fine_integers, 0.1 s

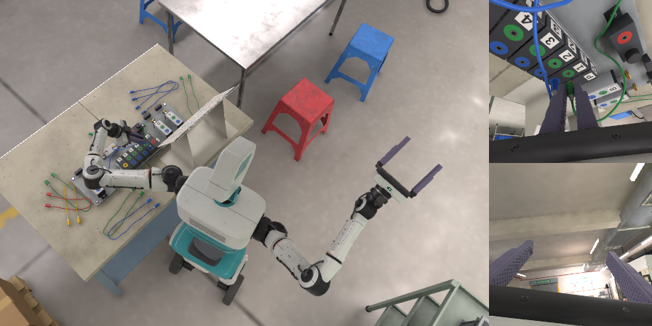R 382 -535 861, 74 -25 62, -13 -96 -23, 128. L 251 562 107, 45 -42 -79, 68 73 0, 14. Base. Camera -487 -209 1995, 43 12 -90, 47 -87 10
38208,-53480,86095,12831,-4220,28111,12800,25097,56190,10720,9221,23325,-3107,1415,0,0,0

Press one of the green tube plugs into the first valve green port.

38194,-53478,86100,12829,-4219,28110,12800,25060,56159,9510,9285,23216,-2834,0,2,-2,-1
